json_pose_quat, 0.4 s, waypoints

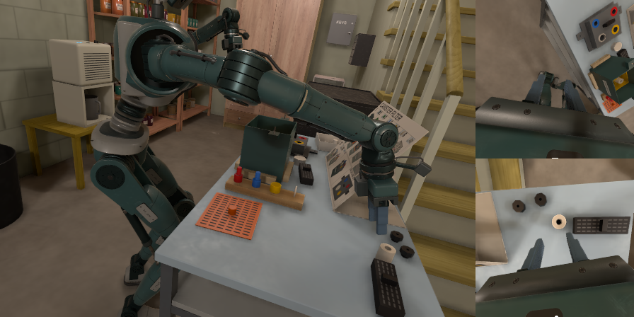R 545 -564 89, 26 -14 -95, -35 -93 4, 45. L 350 299 316, 14 -14 -98, 23 -96 17, 39. Base. Camera 70 -1006 433, 25 89 -39, 97 -21 13
{"right": {"position": [0.545, -0.564, 0.089], "rotation": [0.046, 0.973, -0.175, 0.143], "gripper": 0.045}, "left": {"position": [0.350, 0.299, 0.316], "rotation": [0.080, 0.987, 0.122, 0.063], "gripper": 0.039}, "base": [0.000, 0.000, 0.000]}

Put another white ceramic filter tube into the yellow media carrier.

{"right": {"position": [0.572, -0.593, 0.056], "rotation": [0.041, 0.958, -0.230, 0.169]}, "left": {"position": [0.351, 0.300, 0.316]}}
